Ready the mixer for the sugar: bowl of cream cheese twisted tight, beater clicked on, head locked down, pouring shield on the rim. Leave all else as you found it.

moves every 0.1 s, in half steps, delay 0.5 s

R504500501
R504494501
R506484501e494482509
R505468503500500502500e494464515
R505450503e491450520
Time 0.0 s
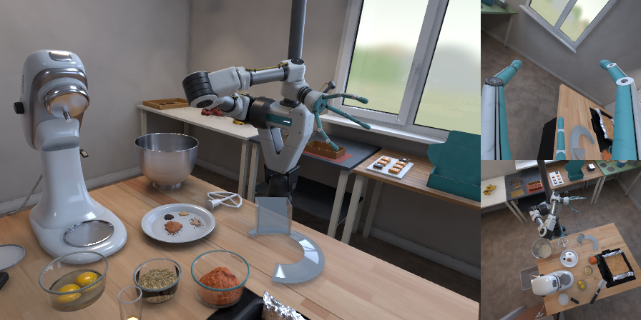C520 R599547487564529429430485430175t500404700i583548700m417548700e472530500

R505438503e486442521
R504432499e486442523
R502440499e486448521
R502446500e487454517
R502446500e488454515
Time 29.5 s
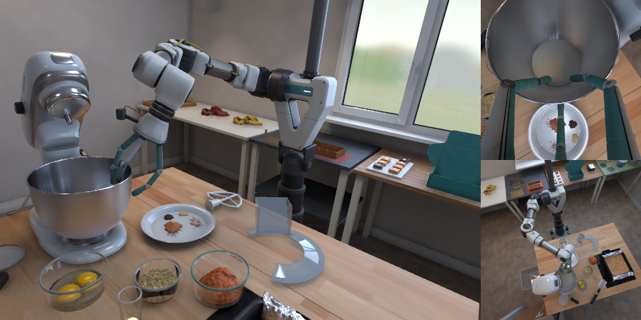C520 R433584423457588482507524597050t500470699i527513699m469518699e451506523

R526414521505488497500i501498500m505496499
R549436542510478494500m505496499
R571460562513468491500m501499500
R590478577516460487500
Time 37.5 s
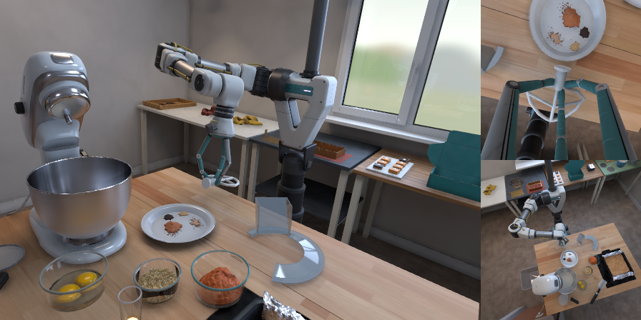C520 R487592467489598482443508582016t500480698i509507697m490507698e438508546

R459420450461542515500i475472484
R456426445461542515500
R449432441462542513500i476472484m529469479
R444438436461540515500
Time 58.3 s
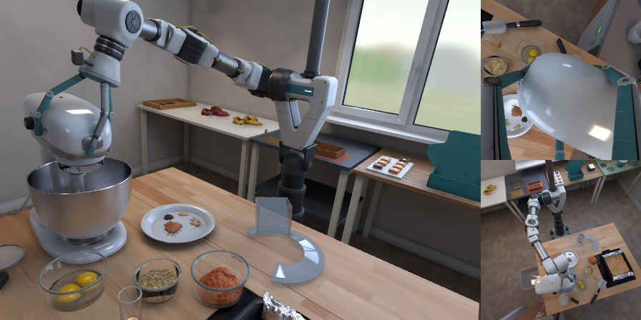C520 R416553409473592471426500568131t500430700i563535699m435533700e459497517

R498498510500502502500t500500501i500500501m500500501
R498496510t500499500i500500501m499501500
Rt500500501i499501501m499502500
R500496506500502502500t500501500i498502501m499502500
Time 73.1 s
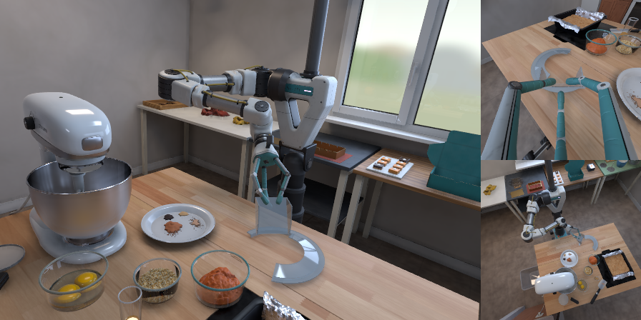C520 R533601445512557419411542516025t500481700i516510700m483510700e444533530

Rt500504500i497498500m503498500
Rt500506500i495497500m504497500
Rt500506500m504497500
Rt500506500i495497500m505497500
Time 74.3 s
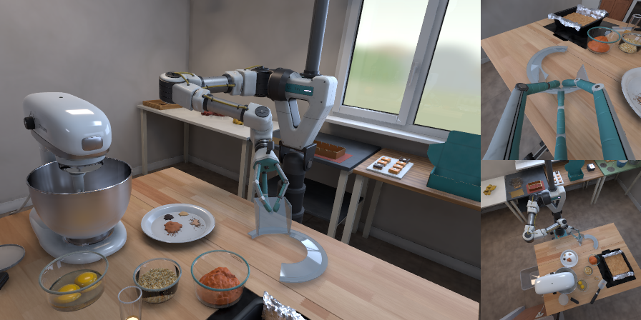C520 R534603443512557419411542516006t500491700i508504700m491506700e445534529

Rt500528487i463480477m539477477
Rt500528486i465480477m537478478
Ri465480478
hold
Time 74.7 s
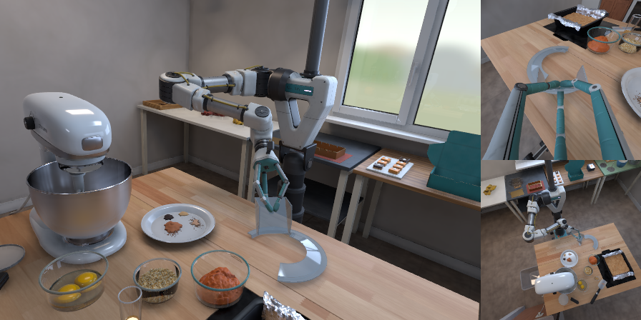C520 R534603443512558419410542516000t500495698i504501699m492505699e445534529

Rt500528487
hold
hold
R504474501
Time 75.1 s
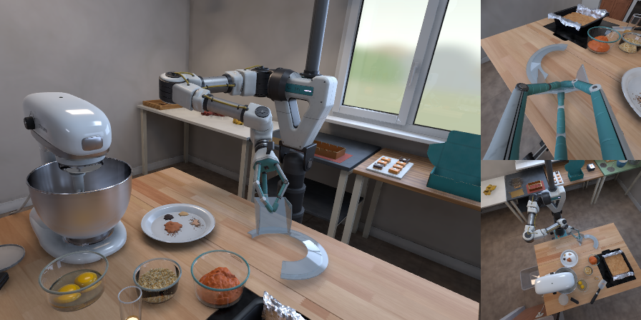C520 R534603443512558419410541516000t500496697i504501699m493505699e445534529

R504450501m537477479
R504422501e497438505
R504412501
R502406499t500531484i461478474m540475474
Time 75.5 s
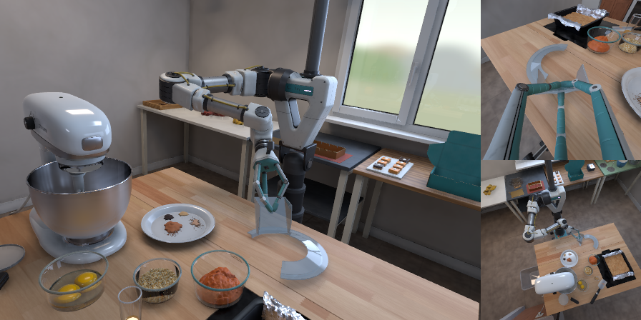C520 R534603443512558419410541516000t500496698i504501699m493505699e445534529

R501408496500504500500t500533483i459477472m542474473
R495412488500508500500
R490418481500512500500e505440503
R479422468500520500500m542473473
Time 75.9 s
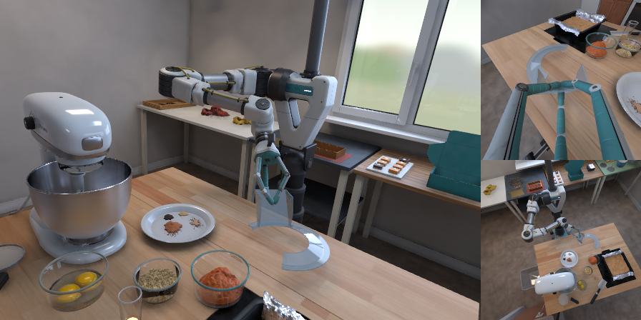C520 R534593443512557419410541516000t500496698i504501699m493505699e444526529

R470426455498528500500
R458432440500540498500
R449440425500548498500e535464459
R439444416500554498500
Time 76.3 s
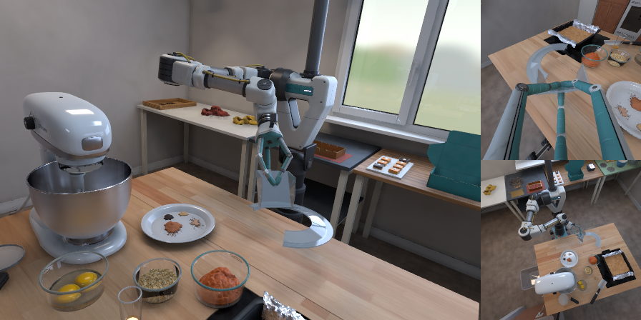C520 R532577441508558419411541521000t500496697i504501699m493505699e445515529

R434450413500554498500
R429452416500556498500
R422456416500554498500
R418462419500554500500
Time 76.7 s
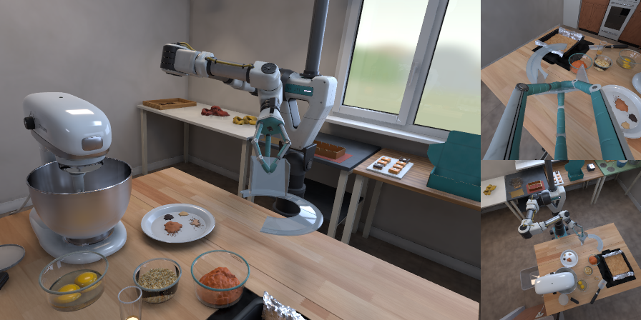C520 R524567432493558419417542537000t500496697i504501699m493505699e449508525

R413466422500554500500
R408468425500552500500
R403472426500552500500
R401474429498550500500
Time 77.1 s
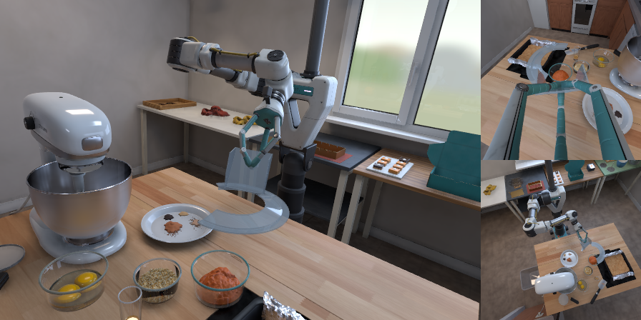C520 R509559416467560427436542564000t500496697i504501699m493505699e457504516

R403478434498548500500
R417482444498540500500
R439484457500530500500
R465490476
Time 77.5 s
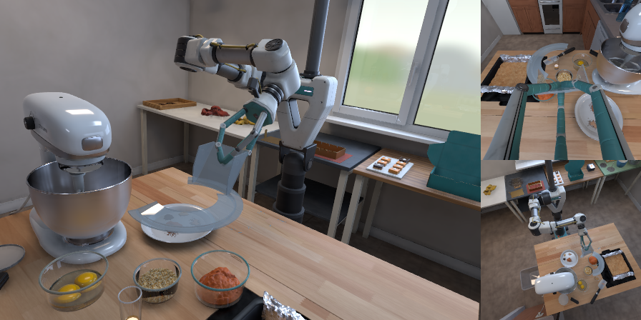C520 R494555406449561439455542579000t500496697i504501699m493505699e465503509

R486492490
R496496499498502501500
R502496500
hold
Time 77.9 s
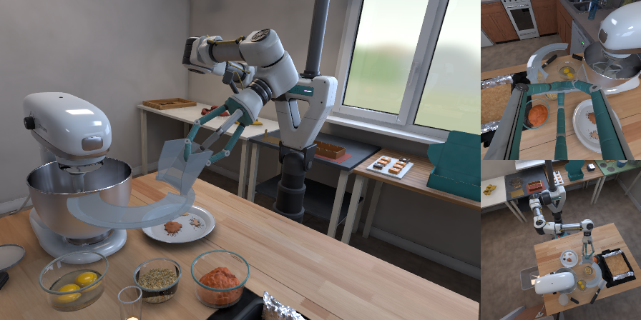C520 R478552396436562454477542588000t500496697i504501699m493505699e472504503

hold
hold
R488498514
R473500524500498500500
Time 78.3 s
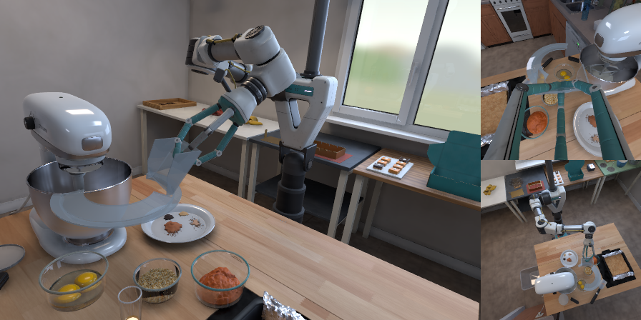C520 R475552395435561456480542588000t500496697i504501699m493505699e474504502

R459502537500498498500
R456502542m541473473
R453500546
R453498548
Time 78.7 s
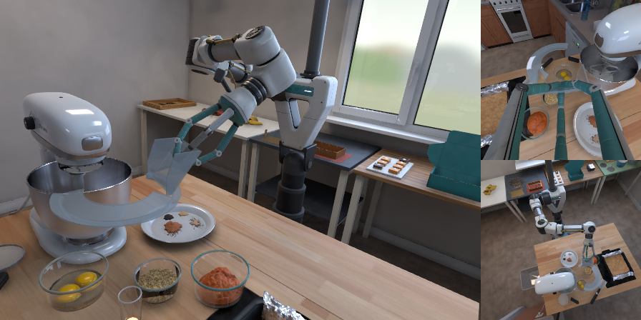C520 R475552395435561456479542588000t500496697i504501699m493505699e473504502

R452498550500500500500
R452498552
R452498552
R450496551
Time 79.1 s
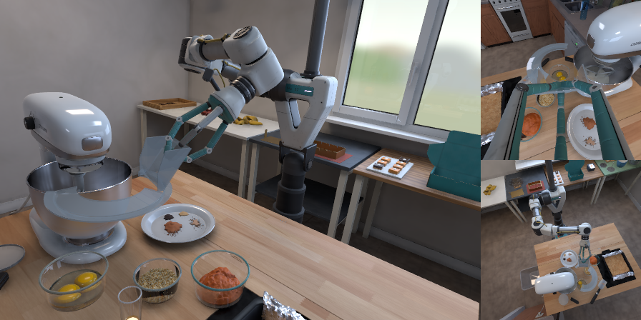C520 R468552402436562455479542588000t500496697i504501699m493505698e465504509

R450496551
R450496551
R452498550
R454498550
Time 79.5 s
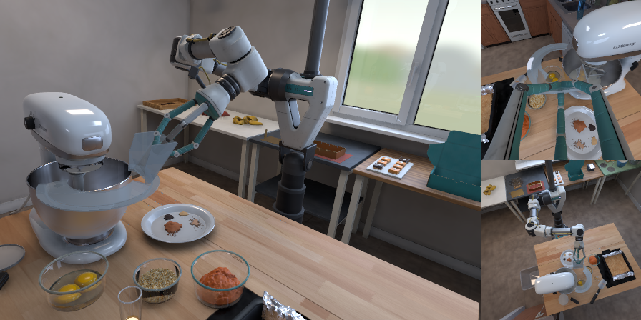C520 R458553411436562455479542588000t500496697i504501699m493505698e456504517

R459498545e468498552
R467498541
R474498537
R481502532
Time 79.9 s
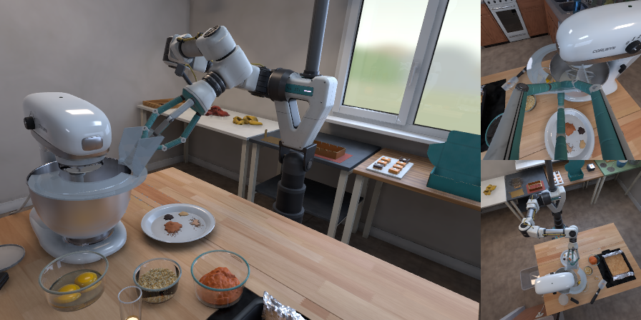C520 R450552418436562455479542588000t500496697i504501699m493505698e449504527

R485504525
R494508517
R498510510
R503514505
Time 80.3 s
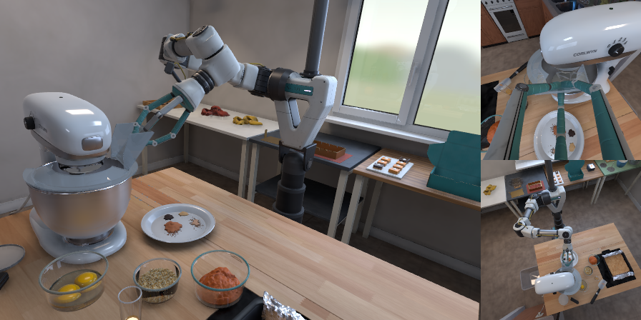C520 R443553426436562455479542588000t500496697i504501699m493505698e444503535

R504514501
R504516501
hold
hold
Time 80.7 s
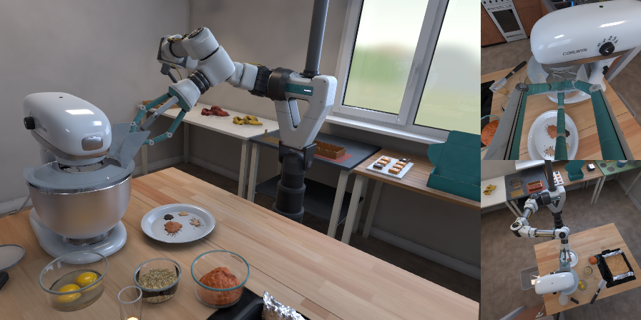C520 R441554429436562455479542588000t500496697i504501699m493505698e442504538

hold
hold
Rt500517492i478488488m522485489
Rt500501500i500500501m500500501
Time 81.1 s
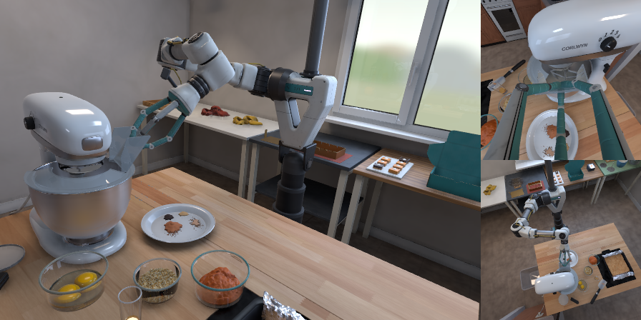C520 R441557429436562455479542588000t500496697i504501699m493505698e442506538

Rt500499500i501500500m499500500
Rt500499500i501501500m499501500
Rt500498499i501501499m500500499
Rt500498499i501501499m499500499
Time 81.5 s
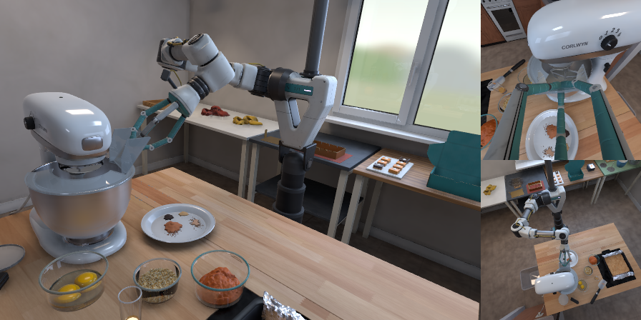C520 R441557429436562455479542588000t500496697i504501699m493505699e442506538

Rt500491501i509505500m493503500
Rt500489502i511507501m490505500
Rm493504501
Rt500495501i504503500m499501500
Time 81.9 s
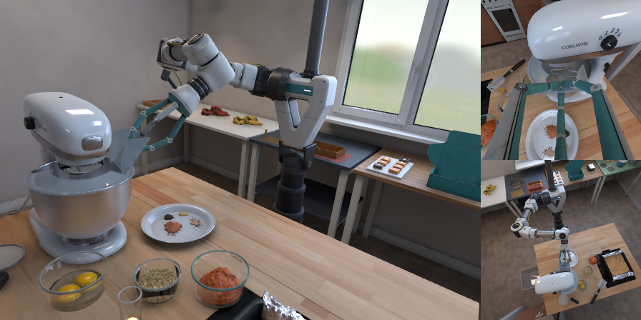C520 R441557429436562455479542588004t500493698i506503699m490507699e442506538

hold
hold
hold
hold
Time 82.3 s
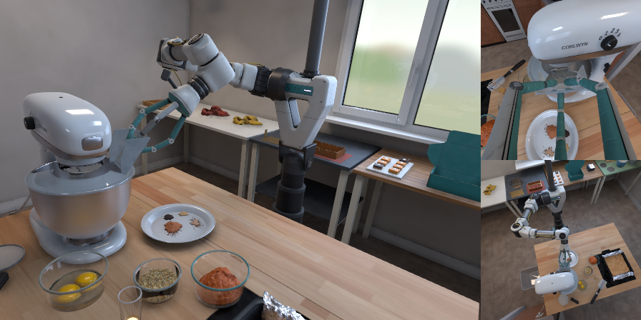C520 R441557429436562455479542588027t500482699i517509700m481511700e442506538

R513482507
R523466514
R531452523
R535448525t500497500i502501500m498501500
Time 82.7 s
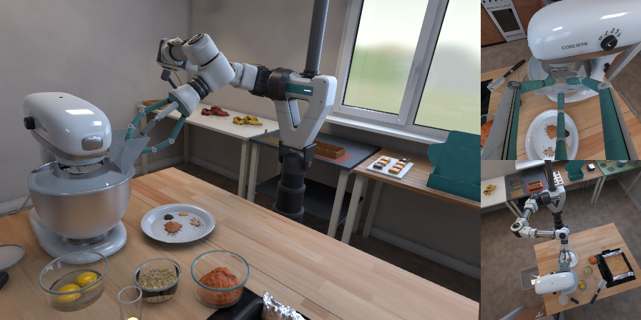C520 R441557429436562455479542588027t500480700i517510699m483510699e442506538

R537450526502500499500t500491500i507504500m493504500
R541450527t500489500i510506500m490505500
R555452537506498493500
R569452547511498490500m496502500
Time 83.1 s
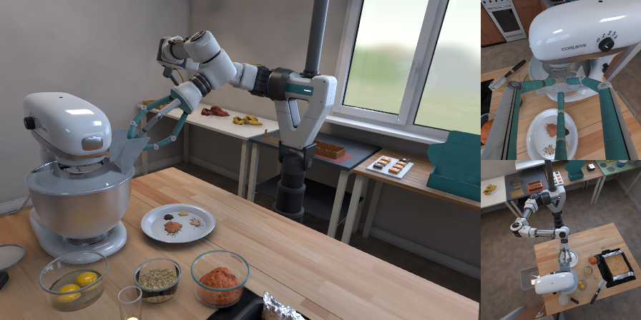C520 R443553431436562455479542588027t500480700i517510699m483510699e442503539

R581452554514496487500
R586456557516496486500
R580462551514498487500e515466500
R564468541511498488500e513464505
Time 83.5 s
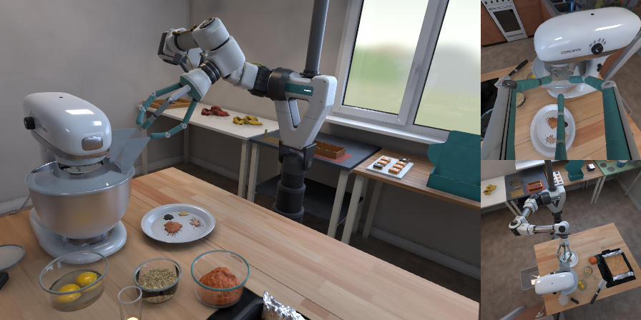C520 R450545436437563456479541589048t500469700i526515699m474515699e443499540

R541480527e511470507
hold
R509496504502500499500
hold
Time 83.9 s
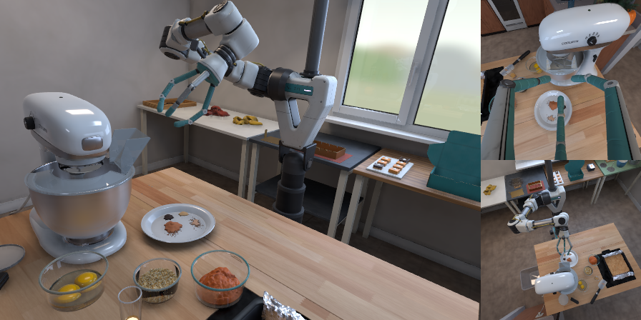C520 R463539445443571459480536591050t500469700i528516699m473515699e445494540

hold
hold
hold
R502498500
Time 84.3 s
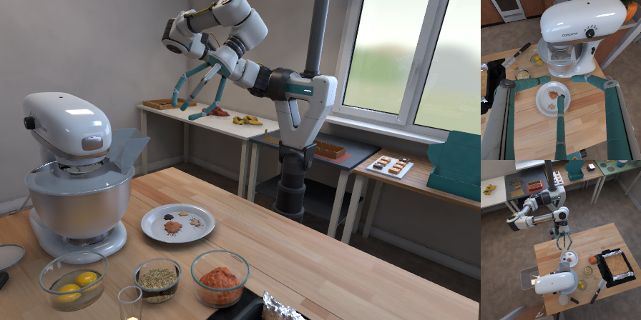C520 R468537449445574461481534592050t500469700i528516699m473515699e447490540

hold
hold
hold
hold
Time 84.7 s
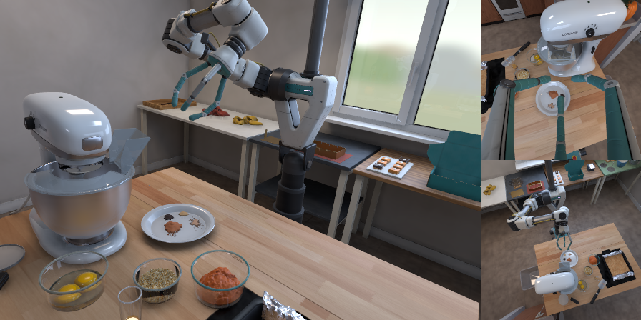C520 R468537449445575462481533592050t500469700i528516699m473515699e447489540

hold
hold
hold
hold
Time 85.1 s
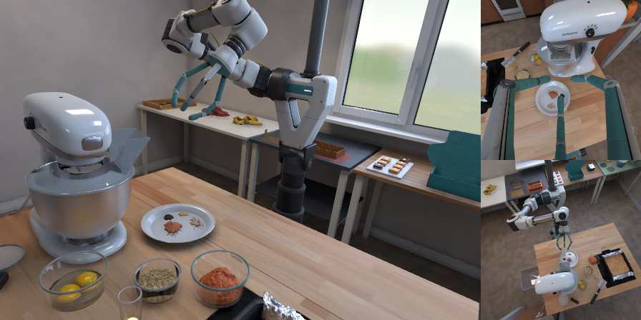C520 R468537449445575462481533592050t500469700i528516699m473515699e447490540

hold
hold
hold
hold
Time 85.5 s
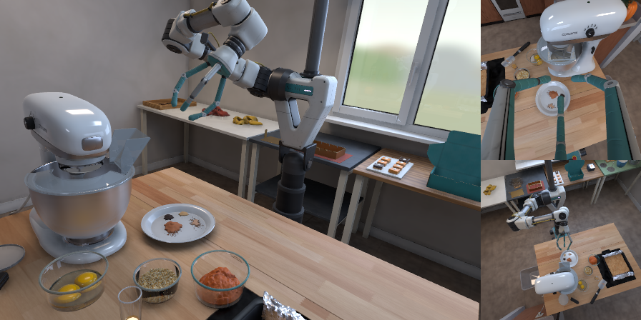C520 R468537449445575462481533592050t500469700i528516699m473515699e447490540

hold
hold
